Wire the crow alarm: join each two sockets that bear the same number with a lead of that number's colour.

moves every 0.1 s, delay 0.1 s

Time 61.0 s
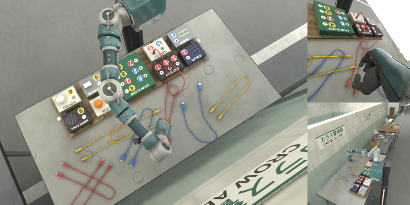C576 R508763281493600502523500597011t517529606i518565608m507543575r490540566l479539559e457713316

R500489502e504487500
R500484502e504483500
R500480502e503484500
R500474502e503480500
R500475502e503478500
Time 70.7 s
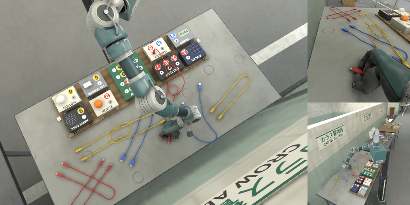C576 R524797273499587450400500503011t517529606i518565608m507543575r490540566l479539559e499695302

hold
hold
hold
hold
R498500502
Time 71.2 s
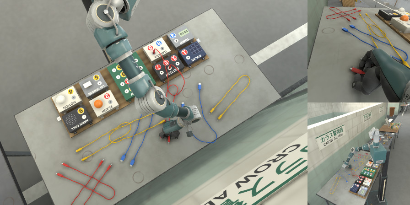C576 R524797273499587450400500503011t517529606i517566608m507543575r490540566l479539559e499695302

R498501502t500502500i500497500
Rt500505500i500495500
R499500501
Ri500495500
Ri500495500
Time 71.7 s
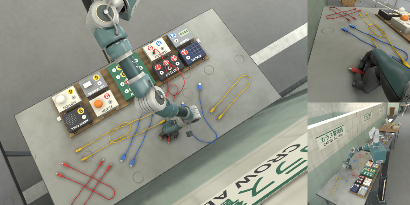C576 R524798274499587450400500503005t517532606i518562608m507543575r490540566l479539559e498695302

Rt500501500i500495500
Rt500502500i500495500
Rt500503500i500495500
Rt500500499i500499499
Rt501502498i501497497m500500497r500500498l500501498
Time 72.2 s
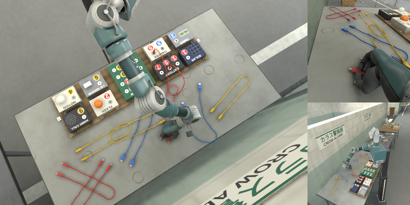C576 R524798274499587450400500503001t517534607i518557609m507543575r490540566l479539559e498695302

Rr500500497
R499501502i501497499m500500497l500500497
R499502502t500503499m500500497r500500497l500500498
R499503501i500497499m500500497l500501498
R499505501r500501498
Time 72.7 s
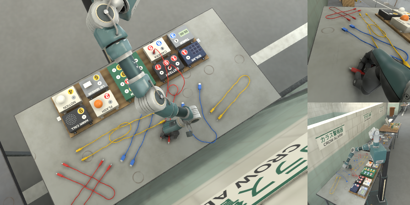C576 R524798274498587450400500503001t518534606i519556608m507543571r490540563l479539556e499696302

Ri500496498m500501498r500501498l500501498
Rt500503499r500501498
Rm500501498r500501498
Rm500501498r500501498l501500498
hold
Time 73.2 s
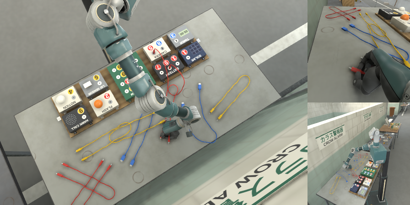C576 R524799273498587450400500503001t518534606i519556608m507544567r490541560l478541554e499697303

Rm500500498r500501498l500501499
hold
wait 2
Rt499505498i501495498
Rt500510495i502490495m500500501r500500501l501499500
Rt501516492i503485491l501500500
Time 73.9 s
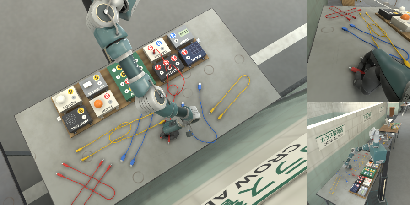C576 R524799273499587450400500503001t518534606i519556608m507544564r490543557l478541552e499696303

Rt501517491i503484490m500501499r500500499l500500499
R499500502
R499498502
R499496501m500500499r499501499
R500493501
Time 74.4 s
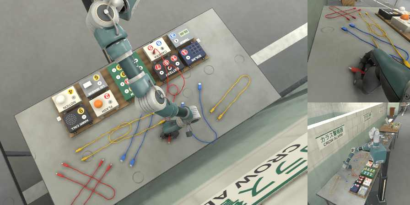C576 R524798274499587450400500503001t517535606i519556608m507545564r490542557l478541552e499696303

R500485502t501512493i502487491m500500499r499501499l500501499
R499477503501500500500t501508496i501491495
R499468506510502500500t501507496i501492495r500500499
R500461511519504499500t501508496i501491494
R501459518525506498500t501510495i502489493
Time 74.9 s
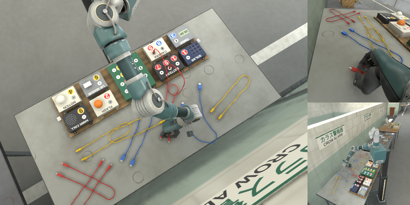C576 R524789275498589455400500504001t517535606i518556609m507545563r489543556l478542551e495689297

R501462524527507497500t501512493i502488492
R502465530527509496500t501513492i503487491
R503468535527511496500t502515492i503485490
R503472539526513495500t503517490i501484488
R503477542524515493500
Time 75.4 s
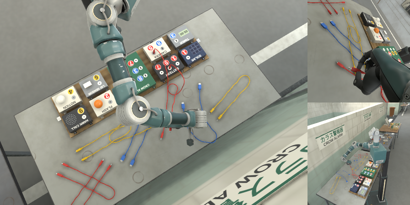C576 R525770289500600501402500518000t517535606i519556608m507545563r490543556l478542551e483677288

R502480544523517492500i504484489
R502483545522519492500
R503486545519520491500
R503489546517522490500e470501496
R502491546515523489500e467500497
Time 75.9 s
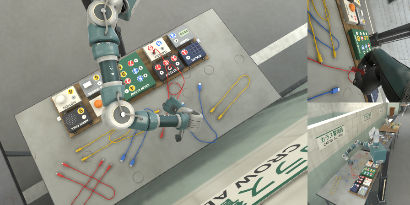C576 R527759313520591537412500548000t518535606i519556608m507545563r490543556l478542551e469677284

R502494545514524489500e466500498
R502497544511525489500
R502499544509526489500
R502500543507527489500
R502502542506528489500
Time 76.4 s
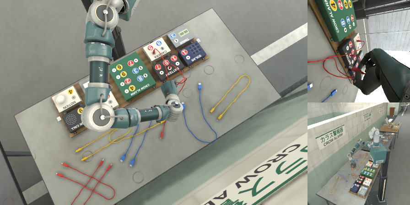C576 R529755336554574539441500581000t518535606i519556608m507545563r490543556l478542551e452676283

R502504540504528490500
R502506539503528491500
R502508538502528491500
R501510535500526493500
R500507522500517496500
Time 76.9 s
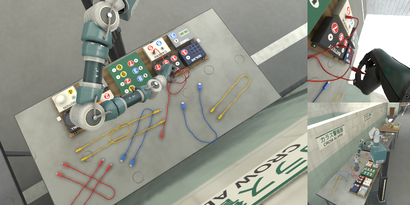C576 R532757356579560510488500599000t518535606i519556608m507545563r490543556l478542551e444681286

R500502509500507498500
Rt501515492i503485490
R500499502t500510495i502489493
Rt500507496i502492495
hold
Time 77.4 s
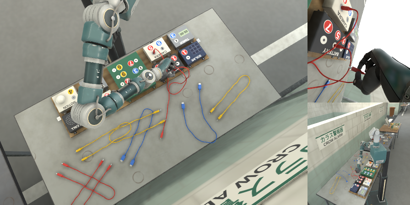C576 R532758360582558497503500600000t518535606i520556609m507545563r490543556l478542551e442688288

Rt502507496
hold
R500500502
R501500503
hold
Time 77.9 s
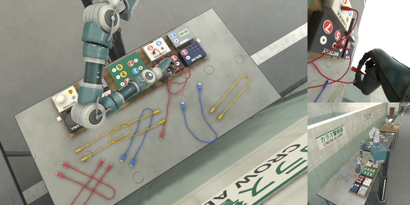C576 R532759360582558497503500600001t517535606i520555608m507545563r490543556l478542551e442688288

hold
hold
hold
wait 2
B500504493
B501512481
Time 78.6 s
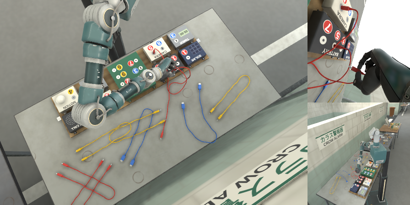C576 R532759360582558497503500600001t517535606i520555608m507545563r490543556l478542551e443688288

B502521467
B503529454
B503536444
B504542435
B505546429
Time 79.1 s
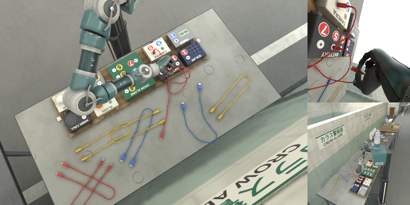C576 R530759362580557485519500598001t517535606i520555608m507545563r490543556l478542551e433688301

R500499501 B506547425
B507548423
B507547424
B506545428
B505540435
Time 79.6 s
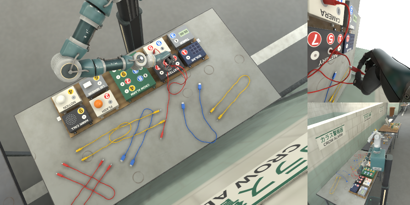C576 R528759365573558463545500589001t517535606i520555608m507545563r490543556l478542551e418688333

B504535444
Rt502508496 B503529454
B502522466
B501513479
hold
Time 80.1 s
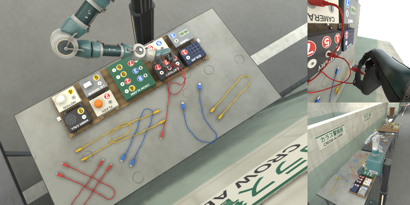C576 R528758367565558451560500580001t518535606i520555608m507545563r490543556l478542551e413688358

hold
hold
hold
hold
hold
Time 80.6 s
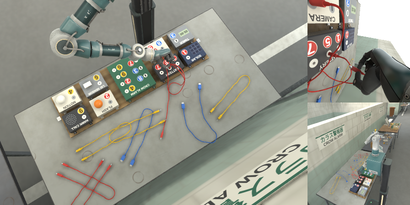C576 R527759367565558450561500579001t518535606i520555608m507545563r490543556l478542551e412688360

hold
hold
R502500503500502500500
R511506512498512498500
R519512521496522497500
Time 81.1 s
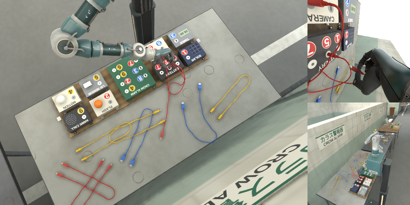C576 R528759367564557448563500577001t518535606i520555608m507545563r490543555l478542551e413688360

R521517525496528497500t502509496
R520519523496529497500t502511495i501490494e527561529
R517523520497530498500t502512494i501489493
R514524516497528499500t503514493i502487492
R509523511498521500500t503515491i502485490
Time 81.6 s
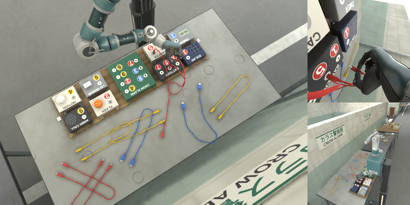C576 R537769377532551420593500537000t518535606i521555608m507545563r490543555l478542551e425717373

R505519507499513500500t503517491i502484489
R502512504499507500500t502515492i503486491
Rt501510495i502490494
R501500500500500500500t501507497i502493496
Rt501507496
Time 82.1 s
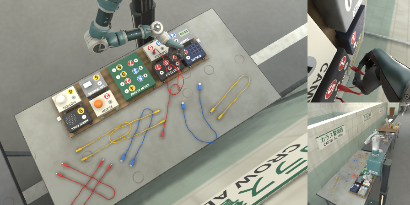C576 R538776379517550415598500520000t519535606i519555608m507545563r490543555l478542551e432729384

R501500501
hold
hold
R500500501
R500501500
hold
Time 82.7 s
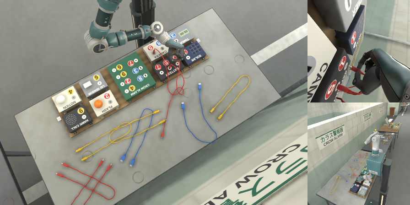C576 R538776379517550415598500520001t519535606i520555608m507545563r490543555l478542551e432729384

hold
hold
R503501500496499503500t500509496i500491495
R505502498492498506500i500491494
R507502498491498507500
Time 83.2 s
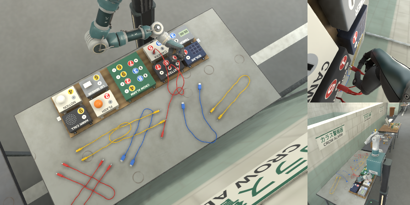C576 R538776378517547413598504521001t519535606i519555608m507545563r490543555l478542551e433729384

R507502498492499507500t501509495
R504502499494499505500
Re503500496
hold
hold
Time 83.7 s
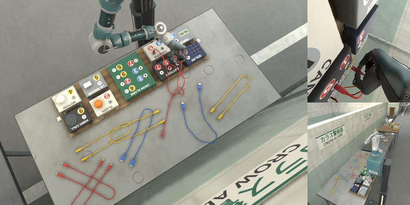C576 R540777377515539409596514522001t519535606i519555608m507545563r490543555l478542551e437731384

hold
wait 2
R500500502499500503500
R499500504498500505500
R500500504498499503500
hold
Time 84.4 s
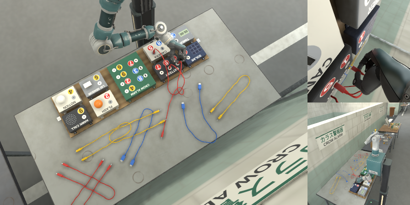C576 R540777378514539409596518522001t519535606i519555608m507545563r490543555l478542551e438732384

hold
R500501500
R500502500
R500503500
R500504501
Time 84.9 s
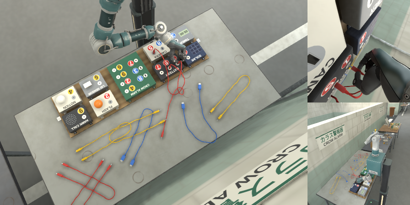C576 R540778378514538409596518523001t519535606i519555608m507545563r490543555l478542551e437732384

hold
hold
R501501501
hold
Rt500510495i502490494
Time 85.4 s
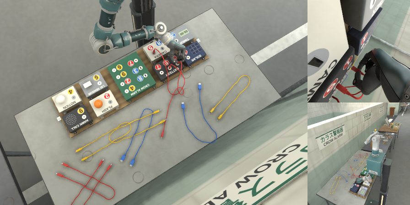C576 R540778378514538409596518523001t519534606i519555608m507545563r490543555l478542551e438732384

Rt501512494i503489493
Rt500511495i502490494
R500500501t501508496i502492495
R499500502i502493496
R498500504t500507497
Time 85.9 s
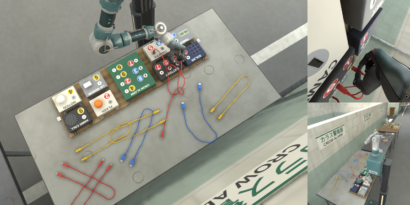C576 R540778378514538409596518523001t518535606i519555608m507545563r490543555l478542551e438732384

R498501505t500507497
R497501505i501492495
R497501505t501508496i501490494
R497501505t501509495i501489493
Rt501510495i501488492
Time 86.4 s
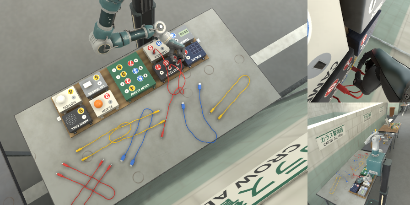C576 R539778379514538409596518523001t518535606i520557609m507545563r490543555l478542551e437732385

R498501503t501511494i501487491
Rt501510495
hold
hold
R497501502502500499500
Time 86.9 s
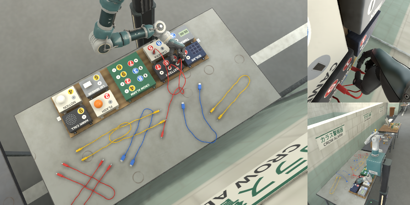C576 R539778380515538409596517523001t519535606i522557610m507545563r490543555l478542551e437732385

R497501501504500496500t501516491i500481485m500500501r500500501l501499501
R496502501505500495500t502523485i502476479
R496503501505500495500t503523485i503475478
R498504501503500497500t504524484
R498505501501500499500m500500499r500500499
